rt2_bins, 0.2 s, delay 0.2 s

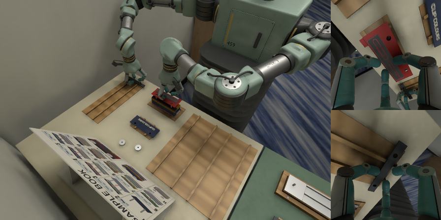R 329 -429 12, -12 -1 -99, -99 -5 12, 30, tips 0 -23 133, 20 11 132, -20 12 132. L 342 -183 74, 6 1 -100, 100 4 6, 26, tips 0 25 133, 15 -11 131, -16 -11 132. Base. Camera 820 204 708, -49 -41 -77, -65 76 1

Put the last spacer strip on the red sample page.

0 128 128 128 128 128 128 223 128 120 128 135 132 128 121 131 128 128 129 126 128 128 128 234 128 128 128 128 128 128 128 128 128 128 128 128
